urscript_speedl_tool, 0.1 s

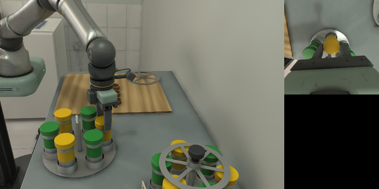R -98 453 669, 1 100 0, 47 -1 -88, 54. Base. Camera 1414, 2 47 88, 100 -5 0

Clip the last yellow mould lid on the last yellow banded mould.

speedl(in_tool([-0.003, -0.003, 0.003, 0.00, 0.00, 0.00]), a=5)
rq_move(102)
set_base([0.000, 0.000, 0.00])
